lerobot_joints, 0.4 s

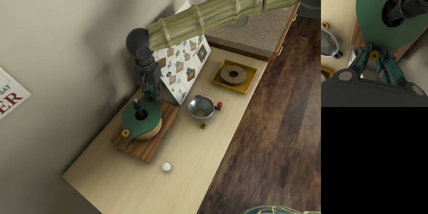R joints 116 28 61 82 -65 -78 -59, 858 -119 139, 0 -1 -100, 97 25 0, 23. Torso joints 576. Camera 526 183 675, 41 -41 -82, -80 -58 -12
{"j1.pos": 116.1, "j2.pos": 27.6, "j3.pos": 60.5, "j4.pos": 82.2, "j5.pos": -64.8, "j6.pos": -78.2, "j7.pos": -58.5, "grip.pos": 21, "t1.pos": 575.9}

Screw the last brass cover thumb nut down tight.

{"j1.pos": 117.3, "j2.pos": 26.9, "j3.pos": 58.3, "j4.pos": 82.1, "j5.pos": -62.9, "j6.pos": -76.9, "j7.pos": -40.0, "grip.pos": 0, "t1.pos": 575.3}
